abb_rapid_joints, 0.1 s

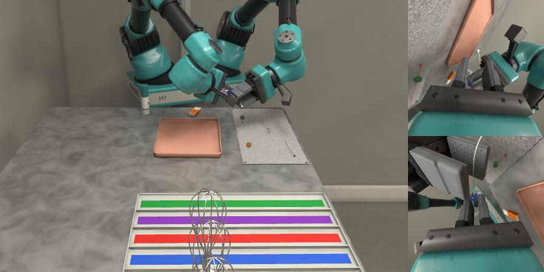R joints -1 52 69 36 90 -26, 650 -124 105, -44 77 -46, 13 -45 -88, 13. L joints -15 57 71 55 53 -9, 708 -101 98, 3 -89 -45, 18 -44 88, 30. Camera 1882 -697 559, -84 35 -41, 38 93 1
T_ROB_R: MoveAbsJ [-1.4,52.2,69.0,35.5,90.3,-26.4], vmax, fine, tool0;
T_ROB_R: g_MoveTo 12.7;
T_ROB_L: MoveAbsJ [-15.4,56.6,70.7,55.1,52.7,-8.5], vmax, fine, tool0;
T_ROB_L: g_MoveTo 30.0;

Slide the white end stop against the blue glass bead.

T_ROB_R: g_MoveTo 0.4;
T_ROB_L: MoveAbsJ [-15.1,57.6,69.2,55.1,52.2,0.8], vmax, fine, tool0;
